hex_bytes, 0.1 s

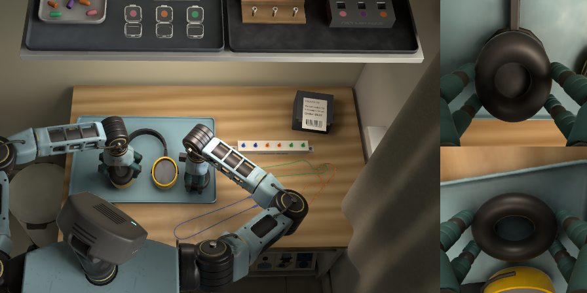R 23 1560 740, 0 100 -1, -12 -1 -99, 79, tips 19 -46 132, 19 48 132, -19 46 132, -19 -44 132. L -201 1530 740, 0 100 0, 100 0 2, 66, tips 20 40 131, 19 -42 131, -19 -41 131, -19 39 131. Base. Camera 2345, 5 88 47, 100 -6 0

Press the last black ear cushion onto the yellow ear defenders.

8008008008008008006E28008008008008008008008008008008008007FD7FB7EB8008008008A8800800800800800800800800800800800800800800800
